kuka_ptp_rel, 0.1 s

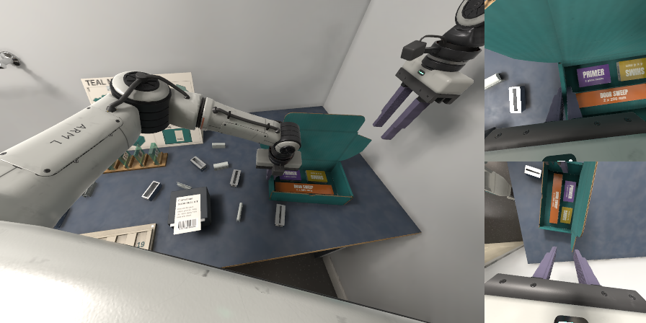R joints 102 37 -94 62 97 -98 -73, 578 -307 254, -2 0 -100, 99 13 -1, 44. L joints 87 3 -110 80 77 -69 90, 494 -22 39, 21 3 -98, 13 -99 0, 9. Torso joints 400. Base. Head 12 52. Camera 143 15 561, 60 13 -79, 21 -98 0

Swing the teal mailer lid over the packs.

R: PTP_REL {A1 -0.53, A2 -2.34, A3 0.10, A4 -3.89, A5 -0.28, A6 0.12, A7 -1.56}
L: PTP_REL {A1 -0.32, A2 -0.94, A3 -0.19, A4 -1.29, A5 0.19, A6 -0.58, A7 -0.27}
L: GRIP(0.5)
